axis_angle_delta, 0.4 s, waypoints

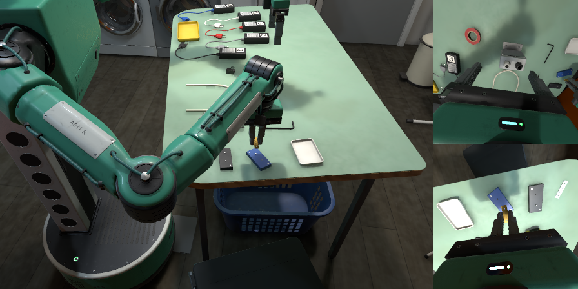R 619 -196 922, -1 0 -100, -100 -5 1, 11. L 702 141 1072, 0 0 -100, 0 -100 0, 110. Camera 513 -834 1530, 0 72 -70, 100 -1 -2

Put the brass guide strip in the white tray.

right position: 11.5 1.0 -1.1; rotation: -0.07 -1.00 -0.04 0.7; gripper: 0.0
left position: -0.1 0.0 0.0; rotation: -0.53 -0.84 0.07 0.1
